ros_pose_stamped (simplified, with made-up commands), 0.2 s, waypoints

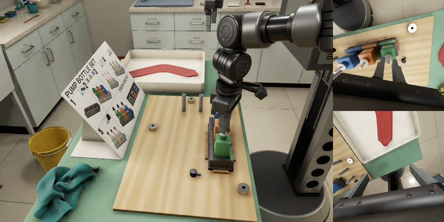R 421 -201 274, 0 0 -100, -31 -95 0, 110. L 441 398 164, 0 0 -100, 51 86 0, 20. Camera 577 1007 668, 5 -81 -59, -100 -3 -4
right_pose: {position: {x: 0.4208, y: -0.2008, z: 0.2736}, orientation: {x: 0.987, y: -0.158, z: -0.001, w: 0.001}}
right_gripper: {position: 0.1100}
left_pose: {position: {x: 0.4407, y: 0.3976, z: 0.1642}, orientation: {x: 0.262, y: 0.965, z: -0.001, w: 0.000}}
left_gripper: {position: 0.0196}

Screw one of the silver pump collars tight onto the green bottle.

right_pose: {position: {x: 0.4203, y: -0.2013, z: 0.2737}, orientation: {x: 0.987, y: -0.158, z: 0.000, w: 0.000}}
left_pose: {position: {x: 0.4310, y: 0.4184, z: 0.2012}, orientation: {x: 0.237, y: 0.972, z: 0.000, w: 0.000}}
left_gripper: {position: 0.0508}
